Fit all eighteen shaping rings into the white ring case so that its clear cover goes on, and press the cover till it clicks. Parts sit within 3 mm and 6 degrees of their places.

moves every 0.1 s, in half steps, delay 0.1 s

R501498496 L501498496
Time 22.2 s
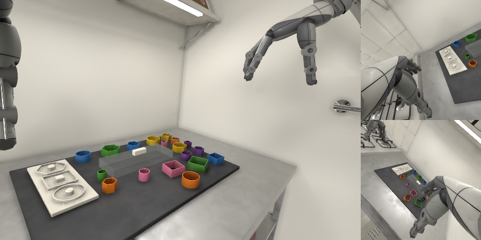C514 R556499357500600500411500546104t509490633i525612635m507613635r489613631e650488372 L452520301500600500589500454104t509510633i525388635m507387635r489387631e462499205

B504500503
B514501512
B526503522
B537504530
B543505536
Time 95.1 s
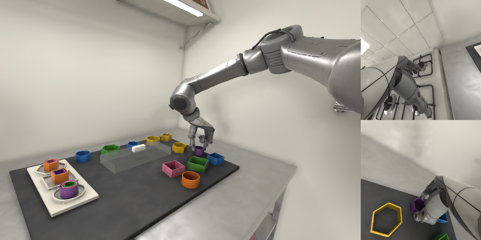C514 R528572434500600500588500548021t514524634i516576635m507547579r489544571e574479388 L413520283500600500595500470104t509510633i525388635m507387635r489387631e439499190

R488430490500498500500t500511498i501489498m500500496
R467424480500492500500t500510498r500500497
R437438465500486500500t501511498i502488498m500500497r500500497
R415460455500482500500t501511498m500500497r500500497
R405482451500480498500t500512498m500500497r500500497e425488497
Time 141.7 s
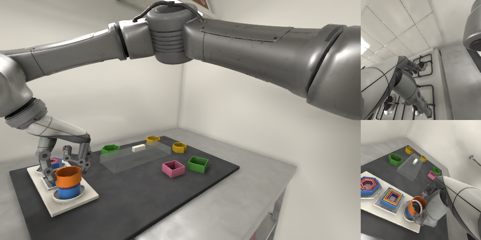C514 R444563351500600500574500567030t513519634i517581635m507548568r489546560e500482358 L413520283500600500595500470104t509510633i525388635m507387635r489387631e439499190

R505506497
R505510497
R502514498
R502520500
R500522498
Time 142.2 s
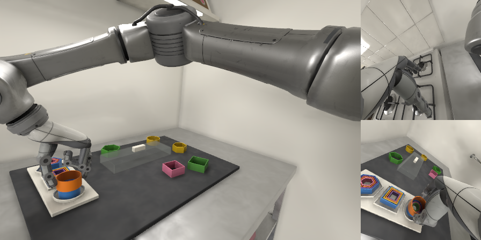C514 R444566351499600501574500567030t513519634i517581635m507548568r489546560e500483358 L413520283500600500595500470104t509510633i525388635m507387635r489387631e439499190

R500520498
R502516498
hold
hold
hold
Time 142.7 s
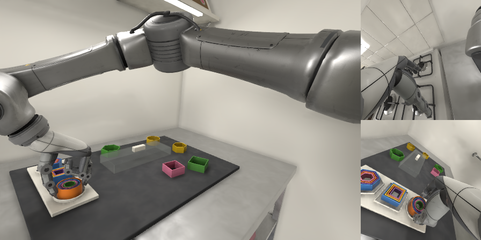C514 R444571351499600501574500567030t513519634i517581635m507548568r489546560e499486358 L413520283500600500595500470104t509510633i525388635m507387635r489387631e439499190

hold
R503500496t501509499i500491499e495498493
Rt500503500i500497500
R500500498t500499500i501500500
Ri501500500
Rt500499500i500501500
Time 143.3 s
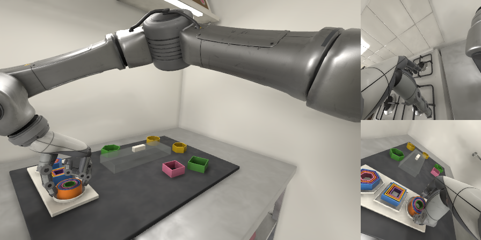C514 R444571351499600501574500567032t513518634i516582635m507548568r489546560e498485358 L413520283500600500595500470104t509510633i525388635m507387635r489387631e439499190

R502496498
R502486498t500497500i500503500
R504474501t499494500i500507500m500499504r500499503
R515460507i500507500m500499506r500499506
R531454518t500501500i500501500m500500506r500499507
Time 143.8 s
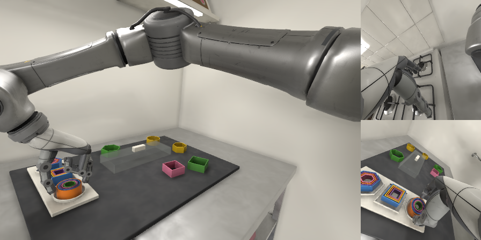C514 R444569351499600501574500567037t513514634i517586635m507548569r489546561e499484358 L413520283500600500595500470104t509510633i525388635m507387635r489387631e439499190

R555466534500502500500t500499500i500501500m500500507r500499506
R575484548t500499500m500500506r500499505
R582494555500502500500t500499500
R582496555500504498500m500500502r500499502
R582498553
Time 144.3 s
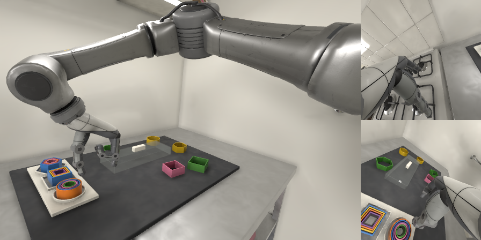C514 R459562362498600501574501567041t512511634i516590635m507547579r489544570e514477369 L413520283500600500595500470104t509510633i525388635m507387635r489387631e439499190

R582498553498504498500
R582498553
R582498555500502498500
R582498553500504498500e573492525
R580498551
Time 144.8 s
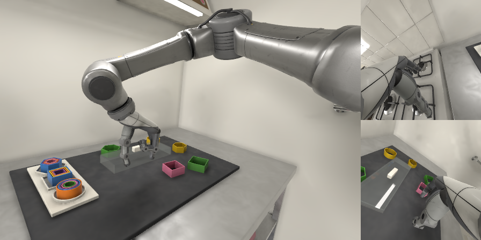C514 R484562379499600500576501564041t512512634i516590635m507547580r489543571e541474382 L413520283500600500595500470104t509510633i525388635m507387635r489387631e439499190

R577500548500502498500
R569506545500504498500
R555514536
R538520525
R522518512
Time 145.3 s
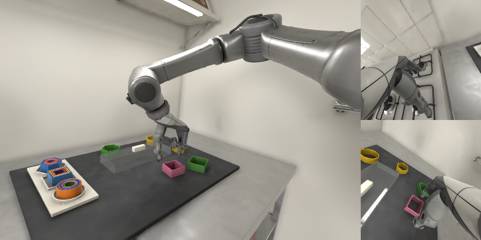C514 R501564390499600500578501562041t512512634i516590635m507547580r489543571e556475386 L413520283500600500595500470104t509510633i525388635m507387635r489387631e439499190

R510514502
hold
R501500496
hold
hold
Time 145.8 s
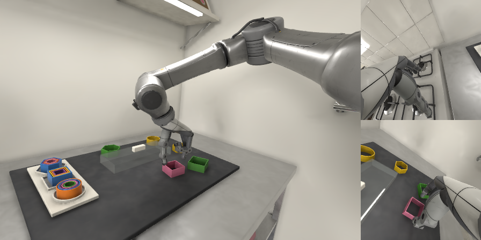C514 R504568392500600500578500562041t512512634i516590635m507547580r489543571e557476386 L413520283500600500595500470104t509510633i525388635m507387635r489387631e439499190

R503506496
R503514496
R503520496
R503524496i500498500
R502518498t501504500i500495500
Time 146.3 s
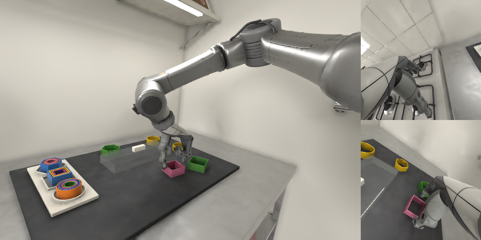C514 R504572392500600500578500562041t512512634i516590635m507547580r489543571e556478387 L413520283500600500595500470104t509510633i525388635m507387635r489387631e439499190

R500510498t501507500
Rt502508500i500495500
Rt500501500i500495500
Rt500496500i500499500
R502496498t499501500i500497500
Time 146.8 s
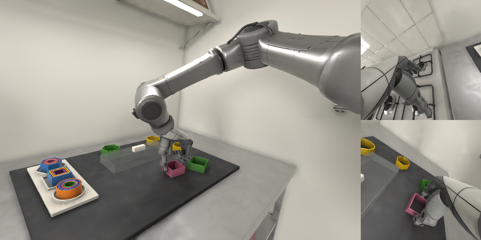C514 R504574392500600500578500562033t513516634i516583636m507547580r489543571e555478387 L413520283500600500595500470104t509510633i525388635m507387635r489387631e439499190

R502484498t500508500i500491499m500500497r500501497
R499470496t501512499i501488498r500500497
R487448492t500511499m500500496r500500497e495480493
R470432487t500513498i501488498m500500497r500500497
R444442474500496500500t501513498m500500497r500500497
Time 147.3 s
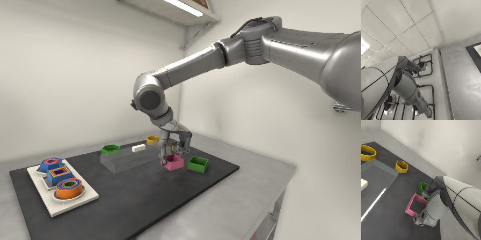C514 R502566391500600500578500562031t513517634i516581635m507547576r489544568e556476386 L413520283500600500595500470104t509510633i525388635m507387635r489387631e439499190

R419462465500494498500t501513498m500500497r500500497
R405482461500494498500t500512498m500500497r500501497
R401494460500494500500t500512498m500500497r500501497
R403498461500494502500t500512498m500500497r500501497
R406498459500494502500t500512498m500500497r500501498e405508461
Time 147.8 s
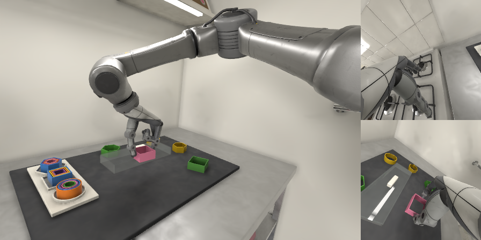C514 R478559382501600500575500566031t513517634i516581635m507547571r489545562e537474381 L412520283500600500595500470104t509510633i525388635m507387635r489387631e439499190

R406498459500494502500t500512498m500501498
R404498459502494502500t500512498m500501498r500502499
R404500459502492502500t500512499r500501499
R403500461502492502500t500512499
R409500464502494502500t500512499
